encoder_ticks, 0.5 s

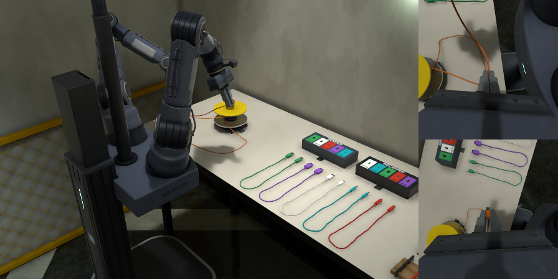R joints -50 21 -17 111 -34 70 119, 374 -127 1032, 13 -36 -93, -94 -35 0, 10. L joints 50 38 67 131 -32 40 -61, 306 79 931, -10 -55 -83, -98 18 0, 3. Torso joints 513. Base. Camera -628 -1297 1777, 52 69 -51, 77 -63 -5
1481,2283,1853,3316,1656,2845,3407,10,2620,2478,2806,3536,1684,2503,1352,3,513,0,0,2048

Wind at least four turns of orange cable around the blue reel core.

1456,2482,1878,3077,1751,2935,3493,0,2770,2539,2820,3336,1696,2713,1130,0,513,0,0,2048
